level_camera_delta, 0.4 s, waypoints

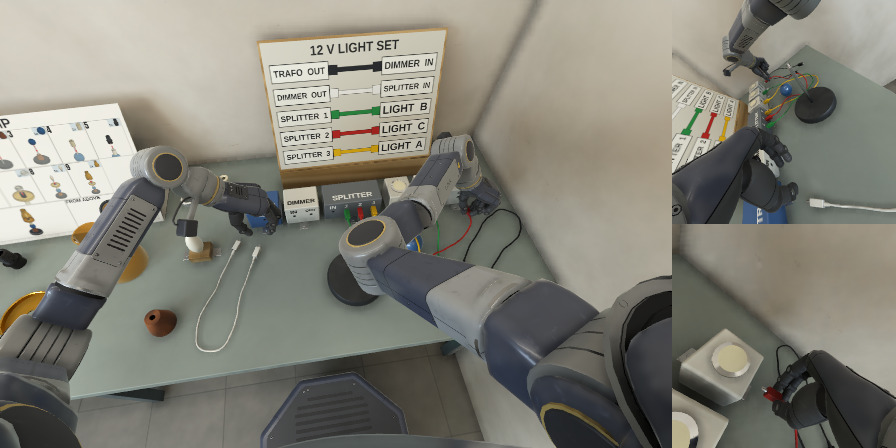R 350 637 463, 1 100 -8, 99 0 11, 5, tips 15 34 125, 24 56 126, 6 53 125, -10 43 56, -22 42 51. L -170 561 354, 0 100 0, -97 0 -26, 28, tips 15 -25 125, 24 -68 126, 6 -69 125, -10 -40 66, -21 -39 60. Base. Camera 688, 0 84 55, 100 0 0

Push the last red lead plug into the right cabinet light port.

R498507514500500500495t502519494i498490497m499494496r500500500l501499501 L500500500500500500501t500500500i500500500r500500500l500500500
